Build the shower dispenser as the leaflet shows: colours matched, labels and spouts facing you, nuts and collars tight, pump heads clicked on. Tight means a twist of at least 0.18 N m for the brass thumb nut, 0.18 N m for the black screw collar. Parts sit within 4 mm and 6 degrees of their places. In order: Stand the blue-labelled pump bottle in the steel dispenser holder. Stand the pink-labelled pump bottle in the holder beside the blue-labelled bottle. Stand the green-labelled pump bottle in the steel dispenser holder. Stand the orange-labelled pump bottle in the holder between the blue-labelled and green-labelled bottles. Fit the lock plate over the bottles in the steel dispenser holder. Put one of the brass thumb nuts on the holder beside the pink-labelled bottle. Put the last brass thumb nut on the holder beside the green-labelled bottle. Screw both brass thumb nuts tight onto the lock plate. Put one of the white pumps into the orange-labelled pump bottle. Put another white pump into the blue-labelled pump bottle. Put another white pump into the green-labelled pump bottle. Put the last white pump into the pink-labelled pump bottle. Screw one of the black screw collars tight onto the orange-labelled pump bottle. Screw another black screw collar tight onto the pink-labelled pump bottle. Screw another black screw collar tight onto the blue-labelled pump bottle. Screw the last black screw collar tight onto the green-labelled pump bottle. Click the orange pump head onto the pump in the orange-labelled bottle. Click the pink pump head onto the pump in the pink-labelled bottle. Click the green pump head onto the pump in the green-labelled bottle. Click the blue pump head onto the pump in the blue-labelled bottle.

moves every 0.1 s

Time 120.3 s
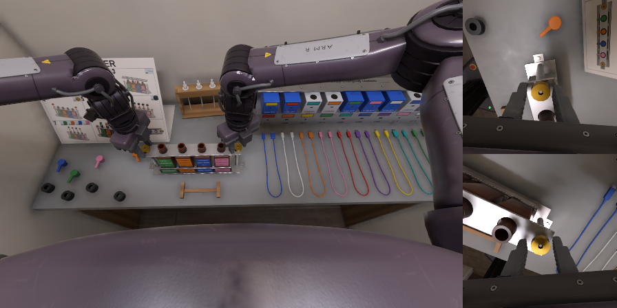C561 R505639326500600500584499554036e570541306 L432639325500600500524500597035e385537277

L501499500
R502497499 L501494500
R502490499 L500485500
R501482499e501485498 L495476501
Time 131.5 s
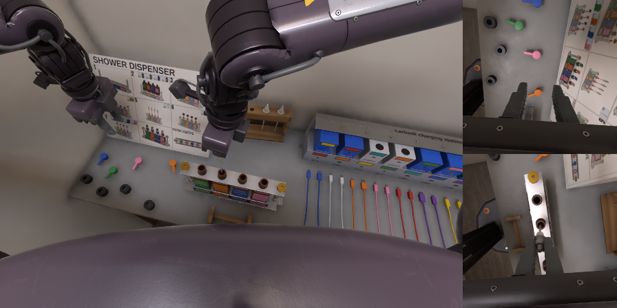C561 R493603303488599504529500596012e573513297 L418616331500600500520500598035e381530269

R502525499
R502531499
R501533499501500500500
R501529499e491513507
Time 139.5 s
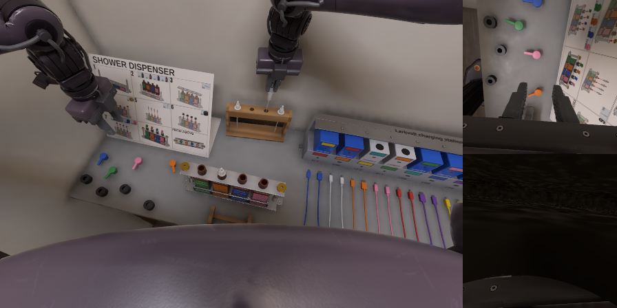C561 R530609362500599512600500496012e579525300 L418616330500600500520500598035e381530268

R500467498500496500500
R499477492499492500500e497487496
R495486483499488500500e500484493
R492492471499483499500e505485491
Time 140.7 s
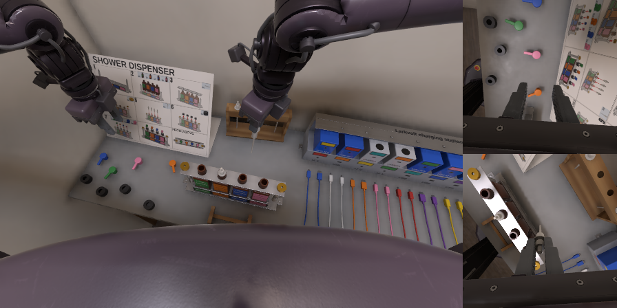C561 R514600316491599506558500581012e588511289 L418616330500600500520500598035e381530268

R485501454500474501500e498497499
R487500460500477501500e498500501
R492499471501484501500e499503503
R496500483500491501500
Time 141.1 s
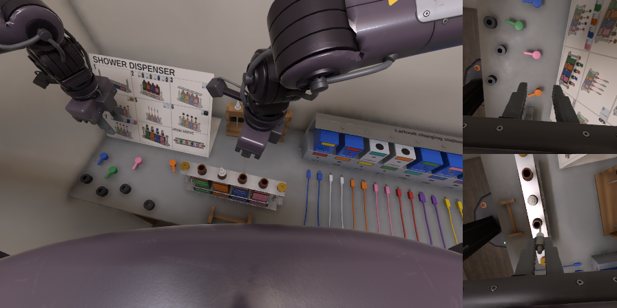C561 R509601301489599504531499595012e588510290 L418616331500600500520500598035e381531269

R499500493
hold
R501500499500500500500
hold
R501502498
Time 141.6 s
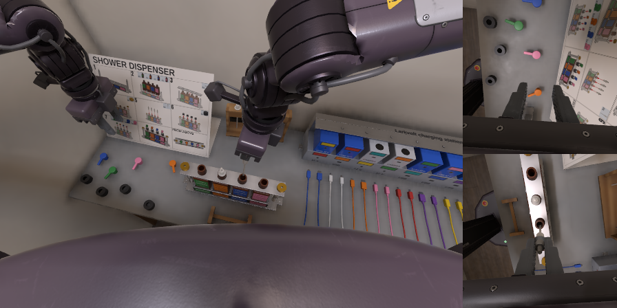C561 R508601300488599504530500595012e588511290 L418616331500600500520500598035e381530269

R501507497
R501516497
R501525499
R501531499
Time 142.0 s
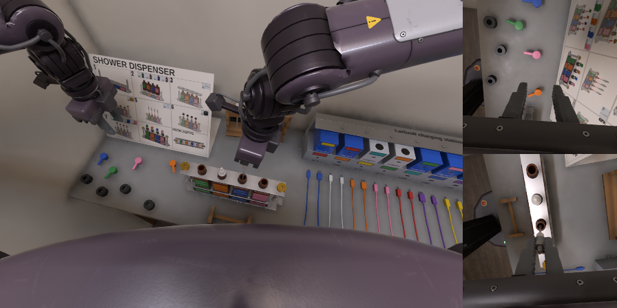C561 R508608299489599503530500595012e586514293 L418616331500600500520500598035e381530269

R501534499501500500500
R501530499e492514510
R501521499e495509506
R501511499
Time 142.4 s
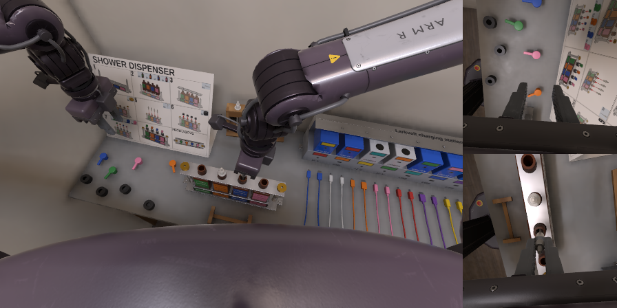C561 R508621299489599504530499596012e583520297 L418616330500600500520500598035e381530268

R502504498
hold
hold
hold
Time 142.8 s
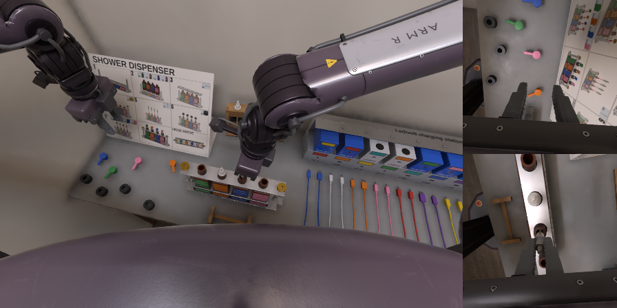C561 R508622299489599504530499595012e583521297 L418616331500600500520500598035e381530269

R501508499
R501516499
R501520499
R501520499
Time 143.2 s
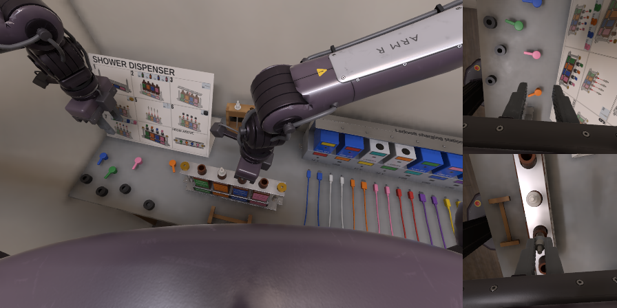C561 R508628299489599504530499595012e582525299 L418616331500600500520500598035e381530269

R501515499
R501509499
hold
R501500499
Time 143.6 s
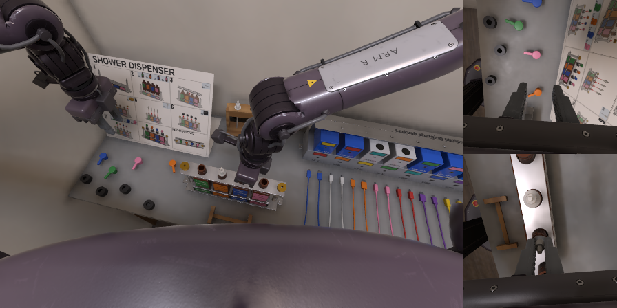C561 R508633299489599504530499595012e581528301 L418616330500600500520500598035e381530268

hold
hold
R501500499500500500522
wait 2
R501499498
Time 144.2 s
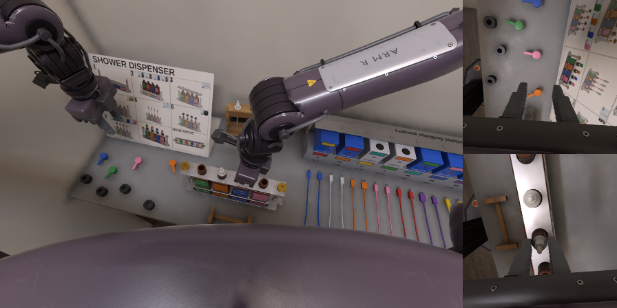C561 R509633299489599504530499595030e581528301 L418616331500600500520500598035e381530268

hold
R501499499
R501493500
R501482500500501500500e503487495
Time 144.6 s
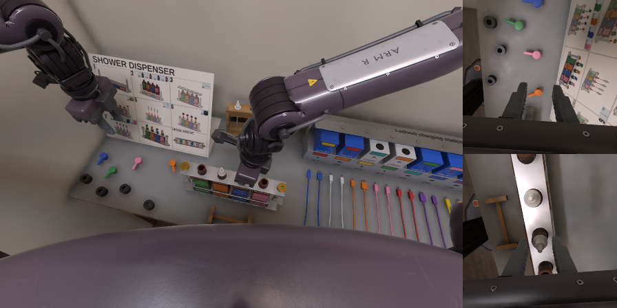C561 R509632299489599504530499595034e581527300 L418616330500600500520500598035e381530268

R501475506499505500500
R500475518498512499500
R500482530498517499500
R500493537498518499500
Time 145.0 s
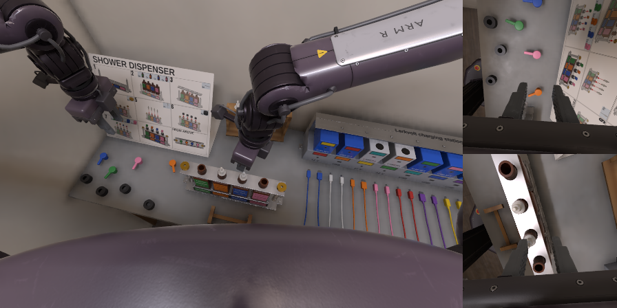C561 R508622308490599504545501589034e582522299 L418616331500600501520499598035e381530269

R499499540498518499500e487504506
R500501541498518498500e485503507
R499501540498518498500e483504507
R499501539498517499500e482507507
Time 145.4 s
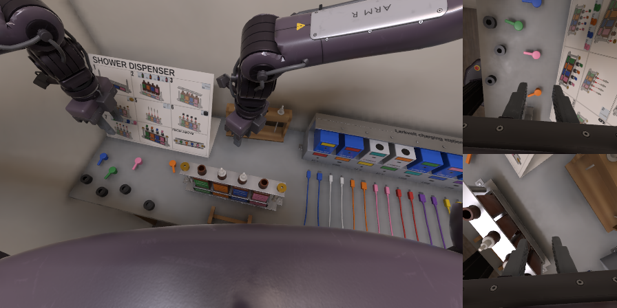C561 R507623326494600502568503573034e576524301 L418616330500600500520500598035e381530268

R500501540499517499500e481507507
R500501540499518498500
R499501539499518498500
R499501540500518499500
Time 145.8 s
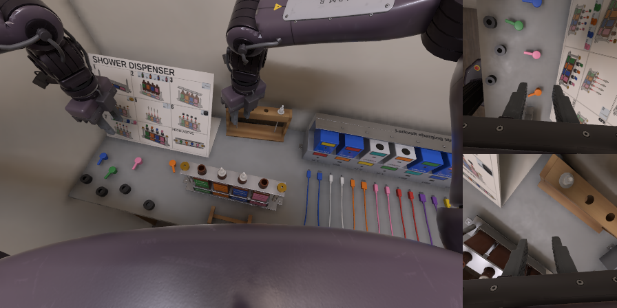C561 R507623344497600501585502552034e567527304 L418616330500600500520500598035e381530268

R500501540500518499500
R500501539499518498500
R500501533500515498500
R500500524501510499500
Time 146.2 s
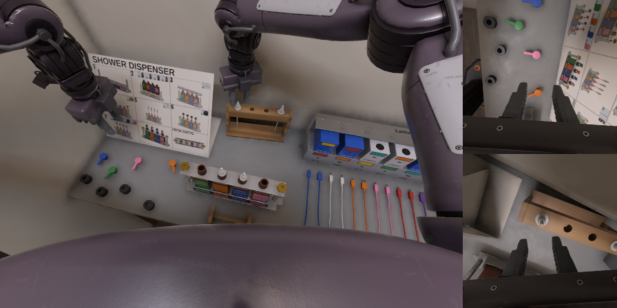C561 R506624361499600500596501528034e553533306 L418616330500600500520500598035e381530268

R501499513501506499500
R501499504500503500500
hold
hold
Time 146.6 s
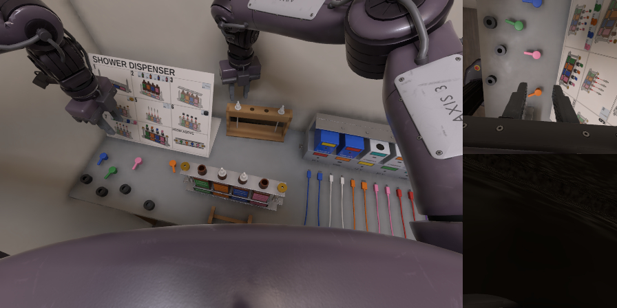C561 R506624365500600500597500522034e549535306 L418616330500600500520500598035e382530268

hold
hold
hold
R501500497
hold
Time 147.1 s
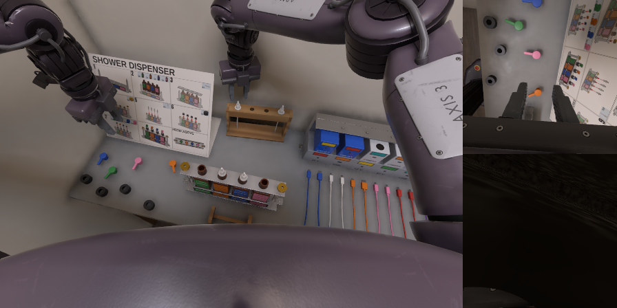C561 R506624365500600500597500522034e549535306 L418616330500600500520500598035e382530268

hold
R502499498
hold
R501500498
R501507498
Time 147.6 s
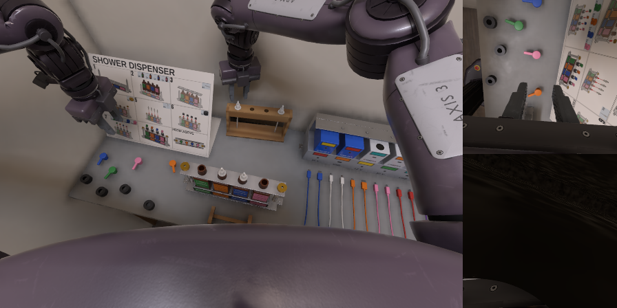C561 R506625365500600500597500522034e549535306 L418616330500600500520500598035e381530268

R501514498
R501518498
R502519498e491511500
R502516498
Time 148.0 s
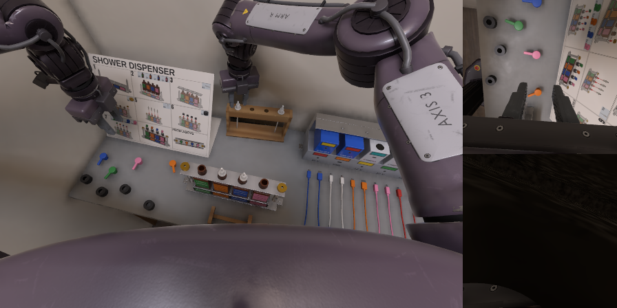C561 R506633365500600500597500522034e548539306 L418616330500600500520500598035e381530268

R501510498
R501504498
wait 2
R502499498500500500496
hold
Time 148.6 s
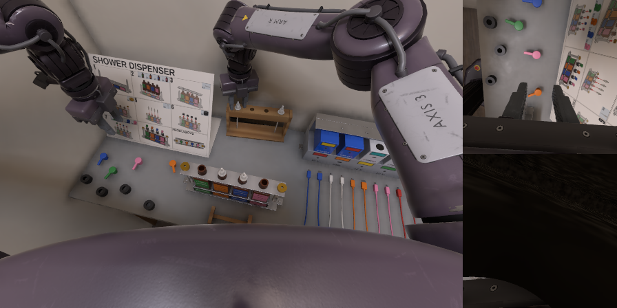C561 R506635365500600500597500522034e547541306 L418616330500600500520500598035e381530268

hold
hold
hold
R501499498501500500496
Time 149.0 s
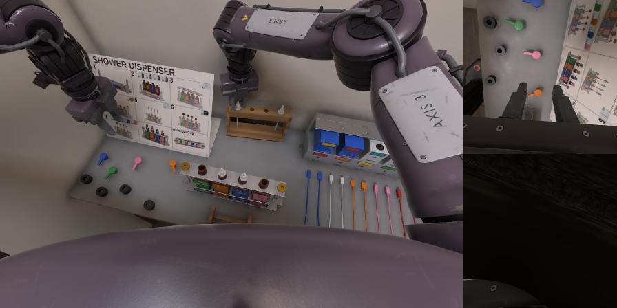C561 R506635365500600500597500522026e547541306 L418616330500600500520500598035e381530268

hold
R502499498500500500496
hold
R501500498500500500496
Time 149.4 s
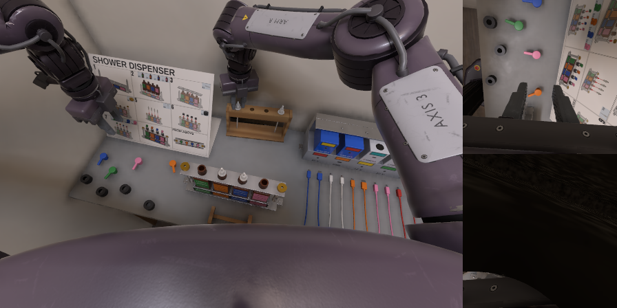C561 R506635365500600500597500523018e548541306 L418616330500600500520500598035e381530268

hold
R502499498500500500496
R502499498
R502499498500501500496
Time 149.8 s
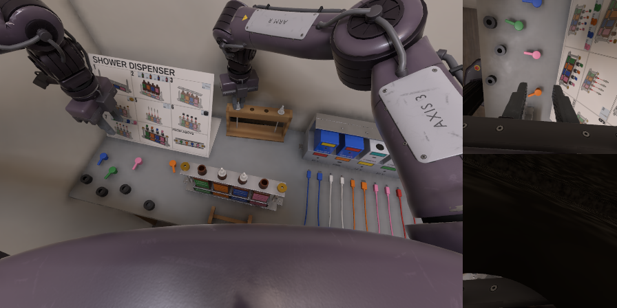C561 R506635365500600500597500522012e547541306 L418616330500600500520500598035e381530268

hold
R501499498500500500497
R501493498
R501481498500500500497
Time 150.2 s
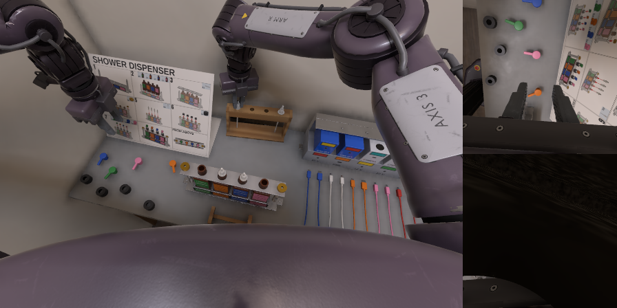C561 R506633365500600500598500522012e547540306 L418616330500600500520500598035e381530268

R501466498
R502454498
R502449497
R502451497e494472492
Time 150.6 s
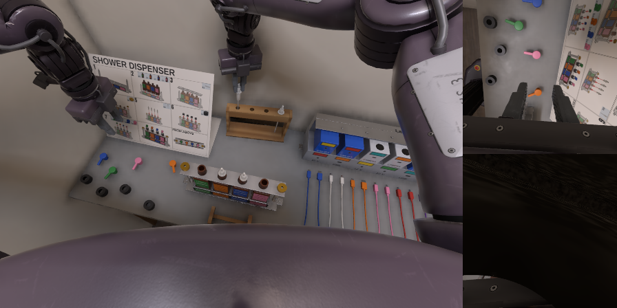C561 R506613365500600500598500522012e549530305 L418616330500600500520500598035e381530268

R501460497500498501500e491472491
R500470496500496500500e491483493
R498481491500493500500e496490496
R494489483500491500500
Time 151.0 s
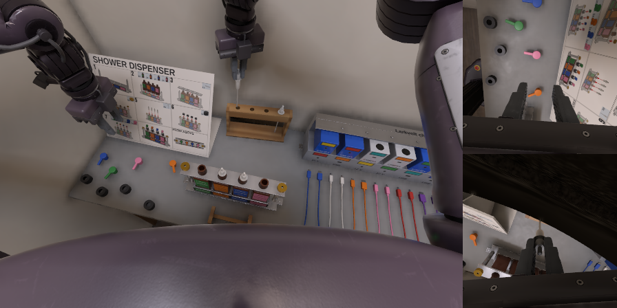C561 R505601363500600500595500530012e549520302 L418616330500600500520500598035e382530268

R491494474500488500500
R488497467500484500500
R485499463500482500500
R483499461500482500500
